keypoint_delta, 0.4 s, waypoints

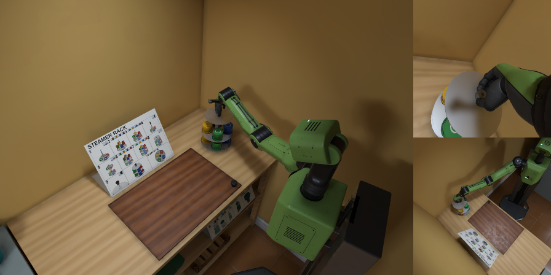R 114 1034 1295, 0 100 -1, -8 1 100, 16, tips 14 32 123, 24 61 124, 6 64 125, -10 43 56. Base. Camera 1259, 3 69 73, 100 -4 0

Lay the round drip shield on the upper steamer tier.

R501507499499500516501499486t503524491i498489496m500487494r500500500 B500500500
